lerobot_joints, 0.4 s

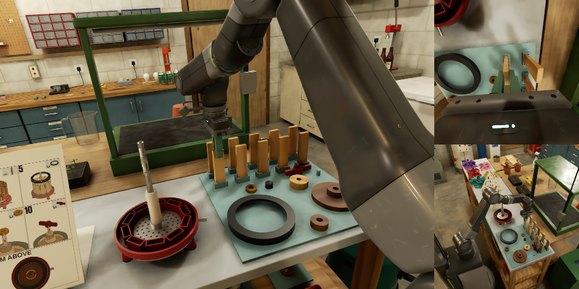R joints -14 50 62 0 69 -77, 671 89 129, 0 0 -100, 100 2 0, 11. Torso joints 514. Base. Camera -14 273 471, 88 -24 -41, -29 -96 -7
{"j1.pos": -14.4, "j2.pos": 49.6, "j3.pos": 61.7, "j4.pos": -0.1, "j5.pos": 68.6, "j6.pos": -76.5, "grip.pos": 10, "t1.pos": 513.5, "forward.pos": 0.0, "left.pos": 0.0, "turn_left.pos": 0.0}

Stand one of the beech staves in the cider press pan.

{"j1.pos": -14.4, "j2.pos": 48.1, "j3.pos": 60.5, "j4.pos": -0.1, "j5.pos": 71.3, "j6.pos": -76.4, "grip.pos": 0, "t1.pos": 513.6, "forward.pos": 0.0, "left.pos": 0.0, "turn_left.pos": 0.0}
